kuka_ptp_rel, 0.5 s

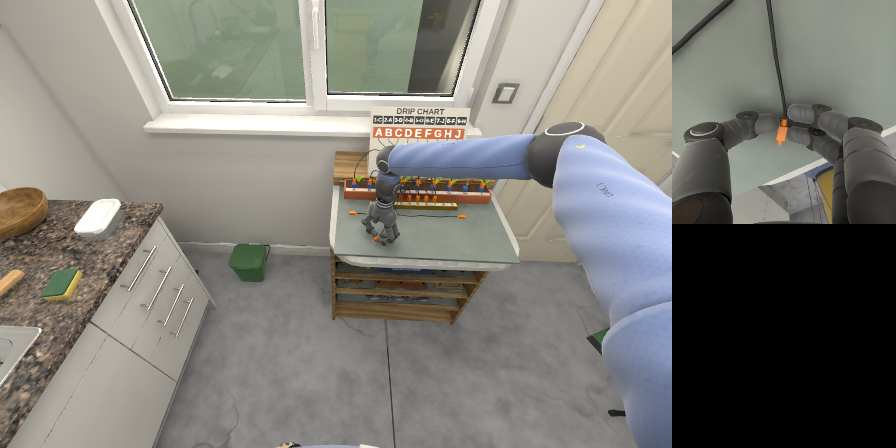R joints 82 22 -114 71 -62 1 -90, 875 -152 854, 0 1 -100, -63 -78 -1, 8, tips 0 -17 159, 15 14 160, -15 14 160. Torso joints 899. Base. Camera 139 -4 1715, 68 2 -73, 2 -100 0

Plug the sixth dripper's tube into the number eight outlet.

PTP_REL {A1 0.52, A2 0.29, A3 0.21, A4 0.69, A5 -0.48, A6 0.05, A7 0.29}
GRIP(6.2)
SET_thumb({thumb_x 0.0, thumb_y -3.1, thumb_z 0.2})
SET_index({index_x 0.0, index_y -7.0, index_z 0.0})
SET_middle({middle_x 0.0, middle_y 4.1, middle_z 0.1})
